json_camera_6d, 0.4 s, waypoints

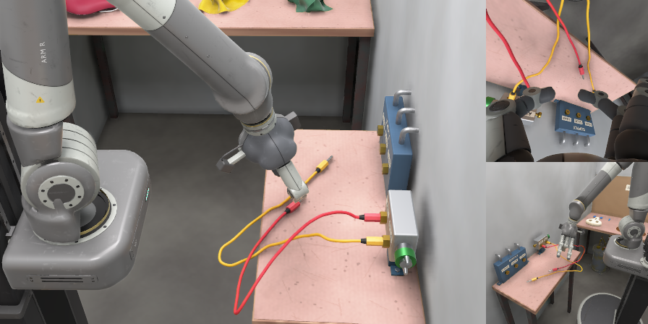R 84 39 1215, 30 60 74, -44 -60 67, 39, tips 0 -33 160, 30 124 158, 0 29 160, -30 123 158. Camera 969, -4 -76 -65
{"arm": {"position": [0.084, 0.039, 1.215], "rotation": [-0.846, 0.527, -0.080, -0.438, -0.602, 0.667], "gripper": 0.039, "thumb": [0.000, -0.033, 0.160], "index": [0.030, 0.124, 0.158], "middle": [0.000, 0.029, 0.160], "ring": [-0.030, 0.123, 0.158]}}

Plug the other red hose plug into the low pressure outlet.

{"arm": {"position": [0.090, 0.047, 1.253], "rotation": [-0.752, 0.636, -0.170, -0.524, -0.423, 0.739], "gripper": 0.022, "thumb": [0.000, -0.024, 0.157], "index": [0.030, 0.125, 0.157], "middle": [0.000, 0.022, 0.159], "ring": [-0.030, 0.124, 0.157]}}
